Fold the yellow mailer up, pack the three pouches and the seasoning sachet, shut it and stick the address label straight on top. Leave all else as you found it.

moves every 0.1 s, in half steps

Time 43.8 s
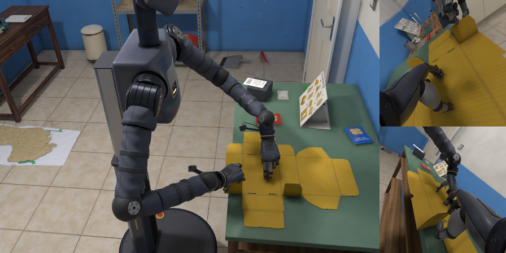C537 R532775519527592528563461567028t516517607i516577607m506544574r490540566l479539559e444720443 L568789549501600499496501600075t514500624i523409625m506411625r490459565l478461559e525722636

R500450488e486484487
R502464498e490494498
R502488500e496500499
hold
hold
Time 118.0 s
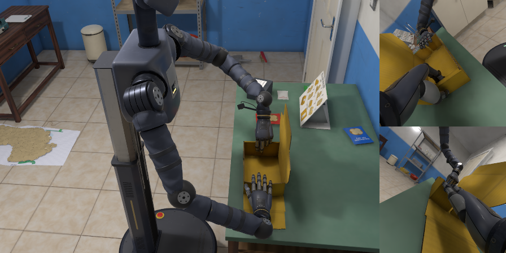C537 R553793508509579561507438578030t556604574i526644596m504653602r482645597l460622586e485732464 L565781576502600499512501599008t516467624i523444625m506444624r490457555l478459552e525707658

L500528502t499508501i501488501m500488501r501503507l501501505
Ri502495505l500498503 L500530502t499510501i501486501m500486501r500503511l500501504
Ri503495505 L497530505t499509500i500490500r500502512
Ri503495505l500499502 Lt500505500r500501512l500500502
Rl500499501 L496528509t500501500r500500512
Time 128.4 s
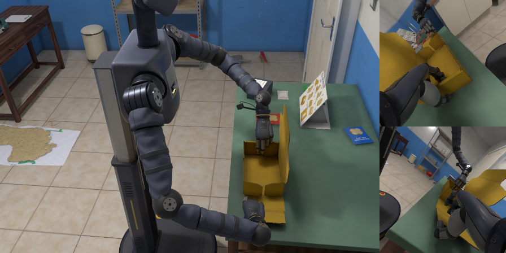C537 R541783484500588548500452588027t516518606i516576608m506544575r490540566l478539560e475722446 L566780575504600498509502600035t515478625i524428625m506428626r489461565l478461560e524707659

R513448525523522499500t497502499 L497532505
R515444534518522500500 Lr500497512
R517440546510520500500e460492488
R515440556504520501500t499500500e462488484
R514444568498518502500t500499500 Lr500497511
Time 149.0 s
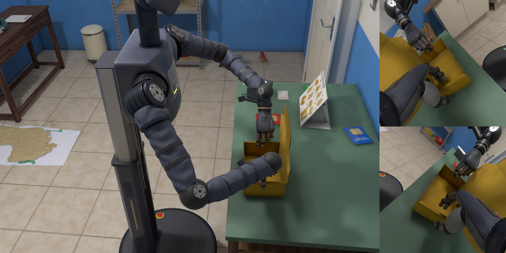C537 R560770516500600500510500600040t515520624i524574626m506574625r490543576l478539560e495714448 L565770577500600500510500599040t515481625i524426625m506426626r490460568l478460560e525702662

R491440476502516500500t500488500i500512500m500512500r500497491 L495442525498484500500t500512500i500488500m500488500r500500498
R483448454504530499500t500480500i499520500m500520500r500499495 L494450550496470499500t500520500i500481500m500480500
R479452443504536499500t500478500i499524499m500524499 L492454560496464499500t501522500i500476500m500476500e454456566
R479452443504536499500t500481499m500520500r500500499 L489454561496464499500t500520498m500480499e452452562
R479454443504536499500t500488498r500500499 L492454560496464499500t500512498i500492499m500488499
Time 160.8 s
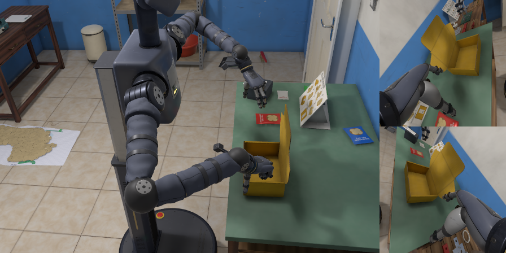C537 R548739485506600506571491570096t515488623i523606624m506606626r490540566l478539560e463685421 L561739609505600493444509583096t515512623i524395624m506394625r490460566l478460560e495673691

R500540500e498534500 L500540500e500536500
R500548500e498540500 L500548500e502540498
R500546500e498540500 L500546500e502540500
R500540500e498540500 L500540500e500540500
R500534500e498538500 L500536500e500538500
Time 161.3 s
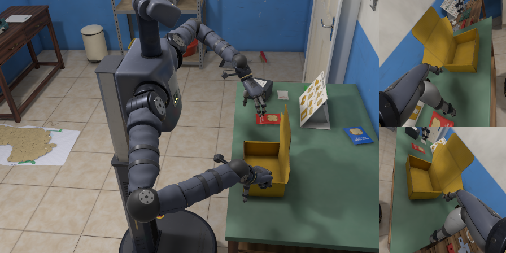C537 R548751485506600506571491570096t515488623i523606624m506606626r490540566l478539560e463695421 L561751609505600493444509583096t515512623i524395624m506394625r490460566l478460560e496684691

R500534500e498536500 L500534500e500536500
R500532500e498534500 L500532500e500534500
R500528500e498530498 L500526500e500530502
Re498522498 L500514500e498524502
hold
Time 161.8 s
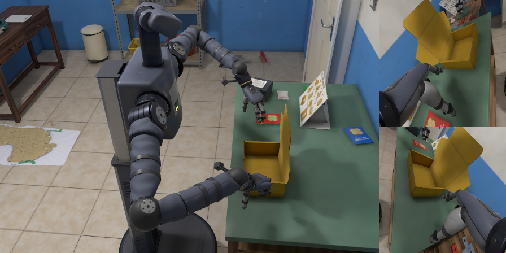C537 R548758485506600506571491570096t515488623i523606624m506606626r490540566l478539560e463704421 L561759609505600493444509583096t515512623i524395624m506394625r490460566l478460560e495693691

R498500500
hold
R500502500
hold
L503502505500502500500
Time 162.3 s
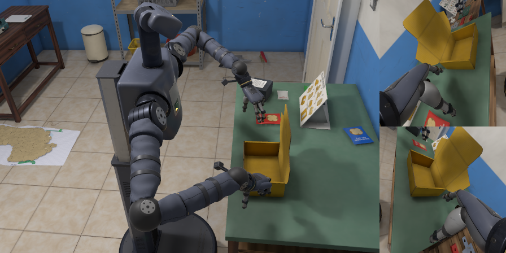C537 R548758485506600506571491570096t515488623i523606624m506606626r490540566l478539560e463704421 L561758609505600493444509583096t515512623i524395624m506394625r490460566l478460560e495693691

L522504531502514500500
L545504560504528501500
L556504573504534501500
L556506573502536500500
L552512566502536500500
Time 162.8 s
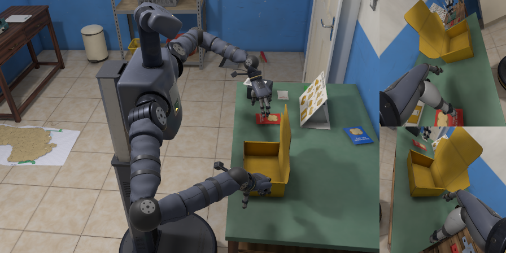C537 R548758485506600506571491570096t515488623i523606624m506606626r490540566l478539560e463704421 L571760624503600494465506594096t515512623i524395624m506394625r490460566l478460560e499695690

L547520561504536501500
L545534558506536501500
L543550558504536501500
L540564553504536501500e562538458
L535566546506534499500
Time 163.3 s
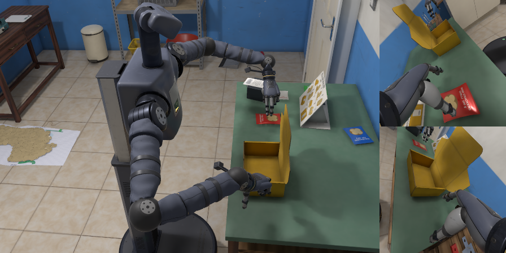C537 R548758485506600506571491570096t515488623i523606624m506606626r490540566l478539560e463704421 L583771640500600496499504600096t515512623i524395624m506394625r490460566l478460560e512705681

L521542527504520499500
L506516509
hold
L498498502
hold
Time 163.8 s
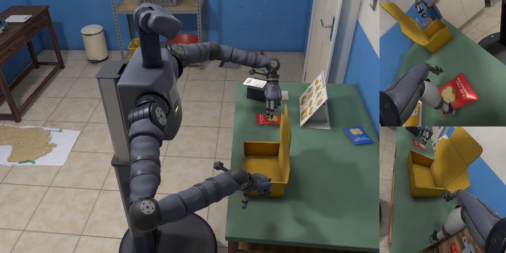C537 R548758485506600506571491570096t515488623i523606624m506606626r490540566l478539560e463704421 L586776643500600498507502600096t515512623i524395624m506394625r490460566l478460560e517708677

hold
L502500500
L502500500
hold
hold
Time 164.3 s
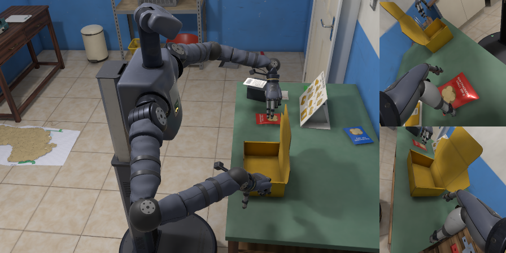C537 R548758485506600506571491570096t515488623i523606624m506606626r490540566l478539560e463704421 L586776644500600498507502600096t515512623i524395624m506394625r490460566l478460560e517708677

hold
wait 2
L499534504
L500564508500498500500
L501560506
L500538502500498500500
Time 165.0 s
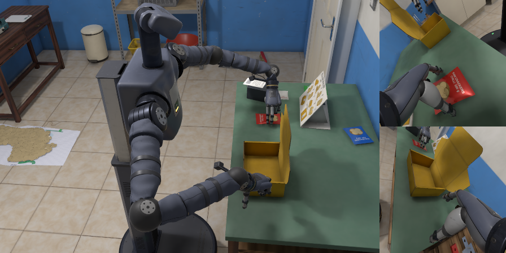C537 R548758485506600506571491570096t515488623i523606624m506606626r490540566l478539560e463704421 L586787645500600498506502600096t515512623i524395624m506394625r490460566l478460560e518713674

L498524500
L498516500t500491501i500504501m500505500
L500508498i500505501m500506500
L502506500t500492501i500506500m500506500
Li500503500m500506500
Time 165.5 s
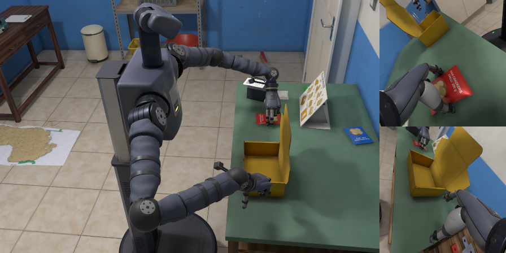C537 R548758484506600506571491570096t515488623i523606624m506606626r490540566l478539560e463704421 L586790645500600498506502600093t515507624i524400625m506398625r490460566l478460560e519714673

L500504500t500497500i500499500m500506500
Lt500493501i500504501m500502501
Lt500484502i499509501m500506501r500500498l501500498
Lt500476502i499512502m500511501r500500497
Lt500472502i499512502m500513501r500500497l501500497
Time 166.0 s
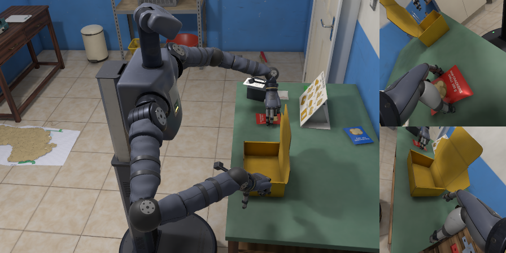C537 R548758485506600506571491570096t515488623i523606624m506606626r490540566l478539560e463704421 L586789645500600498506502600090t515506624i524401625m506400625r490460564l479460558e519714673

Li499513502r500500497
L500504500m500512500r500500497l501500498
Lr500500497l500500498
hold
Lr500500497l500500498
hold
Lr500499498l500499498
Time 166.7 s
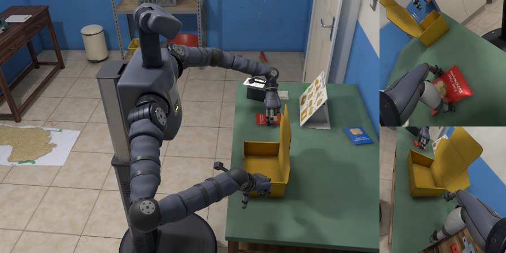C537 R548758485506600506571491570096t515488623i523606624m506606626r490540566l478539560e463704421 L586789645500600498506502600089t515505624i524401625m506401625r490460558l479460553e519714673

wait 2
L500502500r500499499l500499498
L500500500
L500496500
L500492500r499499499
L500482500
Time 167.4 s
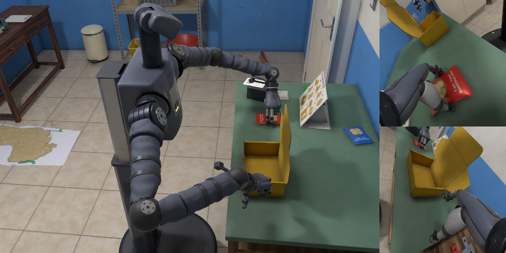C537 R548758485506600506571492570096t515488623i523606624m506606626r490540566l478539560e463704421 L586788645500600498506502600089t515505624i524401625m506401625r490458557l478458551e519714673

L500474500
L500462500
L500452500
L498444500e496470518
L498444500
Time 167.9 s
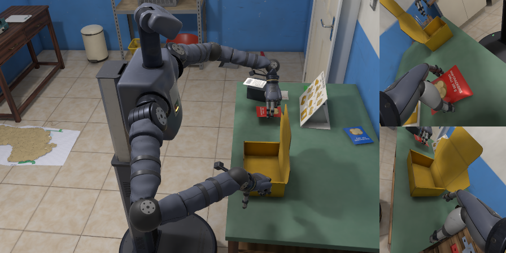C537 R548758485506600506571491570096t515488623i523606624m506606626r490540566l478539560e463704421 L586776645500600498506502600089t515505624i524401625m506401625r490458556l478458551e517709677

L500464500
hold
L500500500
hold
hold
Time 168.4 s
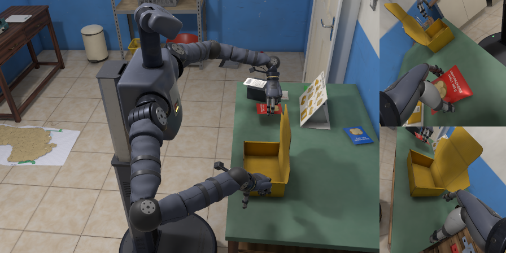C537 R548758485506600506571491570096t515488623i523606624m506606626r490540566l478539560e463704421 L586774645500600498506502600089t515505624i524401625m506401625r490458556l478458551e516707678

L493482476500484500500
L487464454500468500500
L482456447498462498500
L482458447498462498500t502474501m499512500r500499499
L482462449496462499500
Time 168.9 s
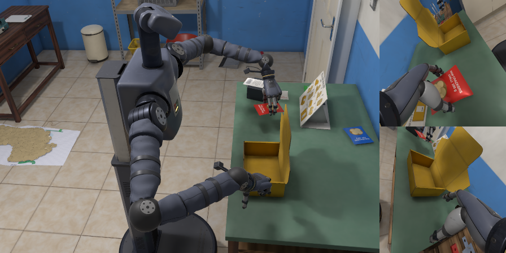C537 R548758485506600506571491570096t515488623i523606624m506606626r490540566l478539560e463704421 L583765633501600498477503597089t515505624i524401625m506401625r490458556l478458551e509702684

L479468453496462499500
L470474457498462498500
L460476457498462498500
L449484461498462500500
L445492462498462500500
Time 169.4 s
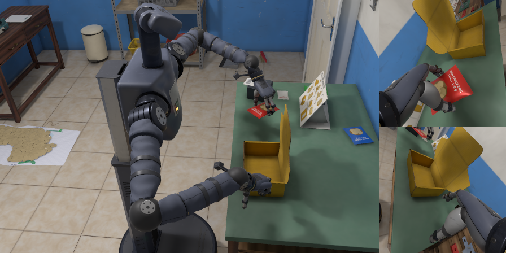C537 R548758485506600506571491570096t515488623i523606624m506606626r490540566l478539560e463704421 L573759621504600497444504583089t516505624i523401625m506401625r490457556l478458551e499694690

L450498455498462500500
L460498445498462500500
L473500443498462500500t499474501i500514502m500512500
L483500445498460500500
L489498443498460500500
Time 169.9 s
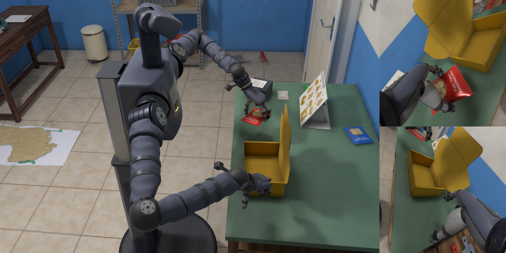C537 R548758485506600506571491570096t515488623i523606624m506606626r490540566l478539560e463704421 L564759607505600498418506558089t515505624i524401625m506400625r490457556l478458551e498696690

L493498437498460498500
L495498434498462498500e558562459
L496500432498462498500t501481499i499510500m500509500e564566446
L496502432498460498500t502481495i499516497m500516498
L495502444498466500500t500494499i501495498m501505500r500502510l501503509
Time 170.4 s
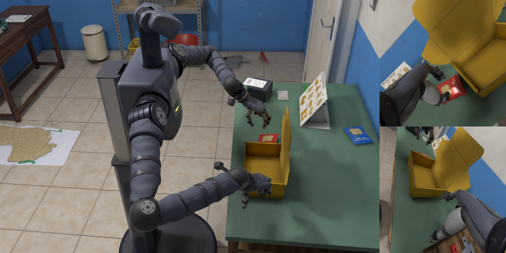C537 R548758484506600506571492570096t515488623i523606624m506606626r490540566l478539560e463704421 L563759589508600498403508525033t516470623i523423625m506421624r490458556l478459551e514713677

L496502471i501497499m501505500
L499500494502496500500i501504500m500504501
Lt499500501i500505500m500504500
L500500502t500498500i500505500m500505500
Lt500497500i500505500m500505500
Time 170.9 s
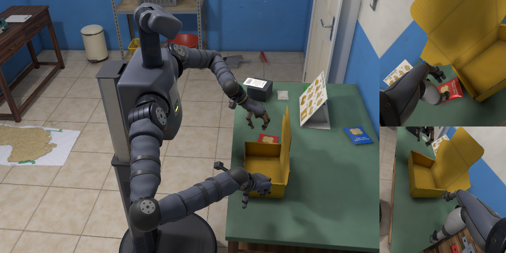C537 R548758485506600506571491570096t515488623i523606624m506606626r490540566l478539560e463704421 L563759587508600499402508520032t515471624i524423625m506426625r490459566l479461560e517718672

Lt500497500
Lt500497500i500505500m500505500
Lt500497500i500505500m500505500
Lt500497500i500505500m500505500
Lt500497500i500505500m500505500
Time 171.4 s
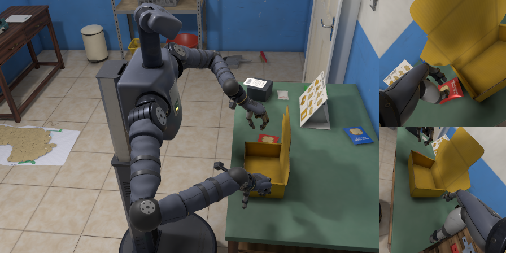C537 R548758485506600506571491570096t515488623i523606624m506606626r490540566l478539560e463704421 L563759587508600499402508521019t515467624i524432625m506434625r490459566l479461560e517718672

Lt500497500i500505500m500505500
Lt500497500i500505500m500505500
Lt500496500i500505500m500505500
Lt500496500i500505500m500505500
Lt500496500i500506500m500505500
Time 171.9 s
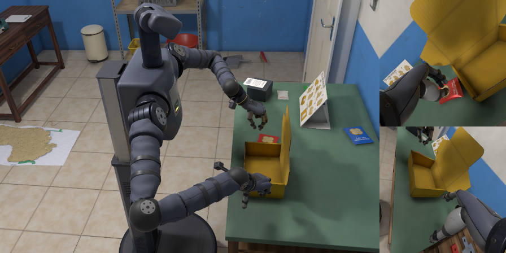C537 R548758485506600506571491570096t515488623i523606624m506606626r490540566l478539560e463704421 L563759587508600499402508521005t516461624i524440626m506442625r490459566l479461560e517718672

Lt500496500i500506500m500505500
Lt499496500i500506500m500505500
Li500506500m500505500
Lt500498499i499502499m500501499
Lt501489496i498505498m500505497r500500499l500499498
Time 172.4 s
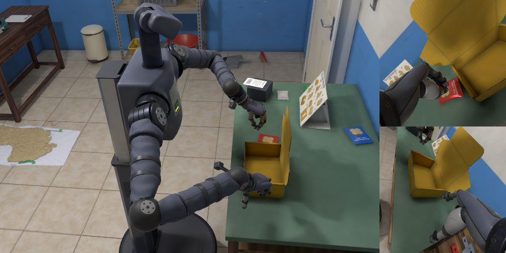C537 R548758485506600506571491570096t515488623i523606624m506606626r490540566l478539560e463704421 L563759587508600499402508521000t515458624i523447625m506448625r490459566l479461560e517718672

Lt502481492i498508496m499508495r500500497l501500497
Lt501491497i500504498m499504498l501499497
Lt500497500i500501500m500502500r500500497l501499497
Lr500500497
Lt500497499l500499498
Lr500499498
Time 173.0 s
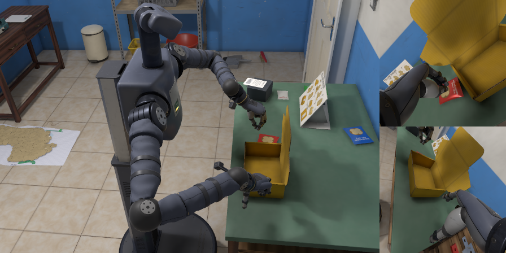C537 R548758485506600506571491570096t515488623i523606624m506606626r490540566l478539560e463704421 L563759587508600499402508521000t515456624i524447626m507448626r490459560l479460554e517718672

Li500503499r500499499
hold
Ll500500501
Li499502499r500500501
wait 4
Lm499502499
hold
hold
Lm500502499
hold
hold
hold
L503504507500502500500i500501500
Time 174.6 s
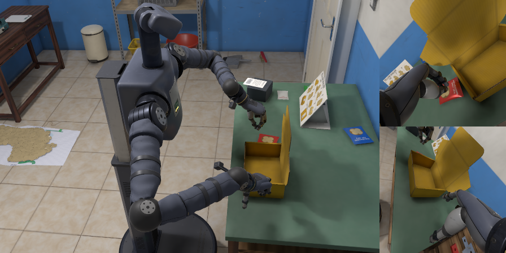C537 R548758485506600506571491570096t515488623i523606624m506606626r490540566l478539560e463704421 L563759587508600499403508521000t515456624i524447625m506448625r490458561l478459555e517718672

L503508513500506502500t500508502i501491503m501490502r500501501l501501501
L505508517501506504500t499534503i502471504m501469504r500500502l500500502
L505508515502506502500t500551500i502458501m500450501r500499503l500500502
L505510515500508502500t500545496i500461496m499462498r500500502l500500502
L503510515499508504500i498475495m499476496r500500502l500500502
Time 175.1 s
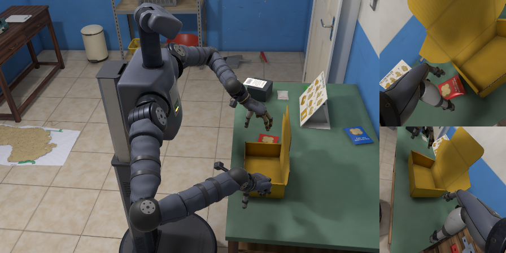C537 R548758485506600506571491570096t515488623i523606624m506606626r490540566l478539560e463704421 L564761591505600499404505527091t515506625i526401626m506400627r490459564l478460558e514715676

L503510515501506504500
L505510513502506502500r500501501l500501501
L505512513502508502500r500501501
L506512511500508502500
L506512509500506502500l501500501
